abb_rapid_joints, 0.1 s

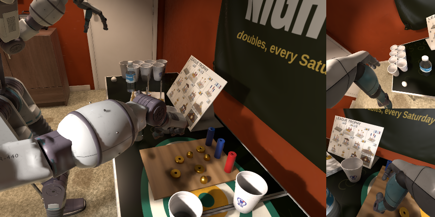R joints 12 49 -28 109 41 -45 36, 561 -238 109, -1 34 -94, 100 8 2, 29, tips 24 23 133, 24 92 135, 8 54 92. L joints -20 33 53 139 41 -94 22, 314 581 374, 2 2 -100, -87 -50 -3, 119, tips 21 14 152, 30 -130 154, 6 -130 154. Torso joints 566. Base. Camera 333 -846 624, 26 81 -52, 96 -28 5
T_ROB_R: MoveAbsJ [12.5,49.0,-28.4,109.1,40.8,-44.7,36.3], vmax, fine, tool0;
T_ROB_R: g_MoveTo 29.3;
T_ROB_R: Set_thumb [23.7,23.5,133.3];
T_ROB_R: Set_index [24.4,92.3,135.3];
T_ROB_R: Set_middle [8.4,54.0,92.4];
T_ROB_L: MoveAbsJ [-20.2,33.2,53.2,139.5,41.3,-94.4,21.5], vmax, fine, tool0;
T_ROB_L: g_MoveTo 119.0;
T_ROB_L: Set_thumb [21.4,13.5,151.9];
T_ROB_L: Set_index [29.9,-129.6,153.6];
T_ROB_L: Set_middle [5.8,-130.1,154.5];
Set_torso [565.9];
Set_base [0.0,0.0,0.0];

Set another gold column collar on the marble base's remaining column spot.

T_ROB_R: MoveAbsJ [9.3,52.7,-26.8,104.8,45.1,-38.1,33.6], vmax, fine, tool0;
T_ROB_R: g_MoveTo 29.5;
T_ROB_R: Set_thumb [23.9,23.9,134.0];
T_ROB_R: Set_index [24.2,92.2,135.3];
T_ROB_R: Set_middle [8.4,54.1,92.5];
T_ROB_L: MoveAbsJ [-20.2,33.3,53.1,139.5,41.2,-94.5,21.5], vmax, fine, tool0;
